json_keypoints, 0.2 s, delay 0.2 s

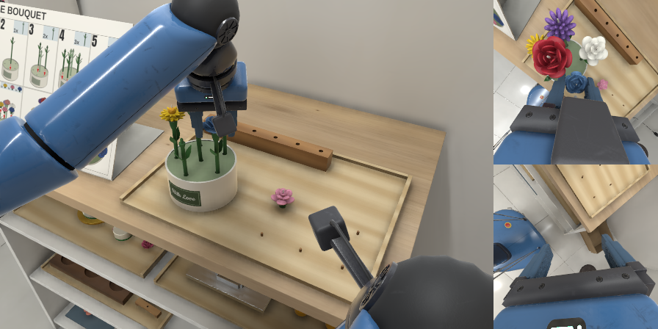R 332 -196 984, 44 19 -88, 84 -42 34, 94. L 534 113 1017, 33 22 -92, 56 -83 0, 39. Base. Camera 90 -211 1375, 67 40 -62, 51 -86 -1
{"right": {"points": [279.2, -218.4, 1089.5, 284.4, -172.0, 965.2, 380.5, -219.7, 1003.6]}, "left": {"points": [495.0, 86.2, 1126.8, 550.7, 88.5, 1016.4, 517.7, 137.7, 1016.7]}, "base": [0.0, 0.0, 0.000]}

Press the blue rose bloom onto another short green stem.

{"right": {"points": [278.1, -218.8, 1089.7, 283.4, -172.3, 965.3, 379.5, -220.0, 1003.9]}, "left": {"points": [493.9, 85.7, 1126.6, 538.7, 103.7, 1016.3, 527.0, 121.2, 1016.4]}, "base": [-0.1, -0.1, 0.000]}
